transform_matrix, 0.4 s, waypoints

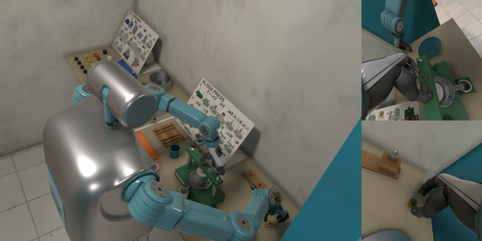R 623 -327 53, 0 0 -100, 89 -45 0, 44, tips 15 17 124, 24 76 125, 7 77 125. L 460 -47 187, -10 24 -97, -37 89 26, 25, tips 16 -19 106, 16 -74 107, 6 -43 74. Base. Camera -200 -653 1264, 45 58 -68, 84 -53 10
right matrix: 0.447 0.895 0.000 0.623 0.895 -0.447 -0.001 -0.327 -0.001 0.000 -1.000 0.053; gripper: 0.044; thumb: 0.015 0.017 0.124; index: 0.024 0.076 0.125; middle: 0.007 0.077 0.125
left matrix: -0.925 -0.368 -0.098 0.460 -0.381 0.894 0.238 -0.047 0.000 0.257 -0.966 0.187; gripper: 0.025; thumb: 0.016 -0.019 0.106; index: 0.016 -0.074 0.107; middle: 0.006 -0.043 0.074
base: 0.000 0.000 0.000

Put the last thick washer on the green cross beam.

right middle: 0.006 0.077 0.126
left matrix: -0.925 -0.368 -0.098 0.457 -0.381 0.894 0.237 -0.047 0.000 0.257 -0.966 0.189; gripper: 0.026; thumb: 0.017 -0.019 0.107
